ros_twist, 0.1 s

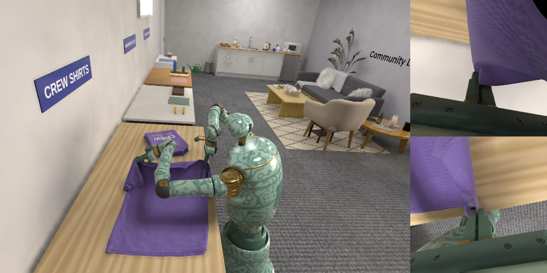R 330 26 988, 11 10 -99, 45 -89 -4, 3. L 684 207 989, 79 33 -52, -37 93 3, 3. Base. Camera -51 1146 1781, 30 -83 -46, -92 -38 9

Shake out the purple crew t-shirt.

right_twist: {linear: {x: 0.043, y: -0.088, z: -0.103}, angular: {x: 0.15, y: 0.15, z: 0.05}}
right_gripper: {position: 0.000}
left_twist: {linear: {x: 0.048, y: -0.088, z: -0.102}, angular: {x: 0.02, y: 0.12, z: 0.01}}
left_gripper: {position: 0.001}
cmd_vel: {linear: {x: 0.000, y: 0.000}, angular: {z: 0.00}}
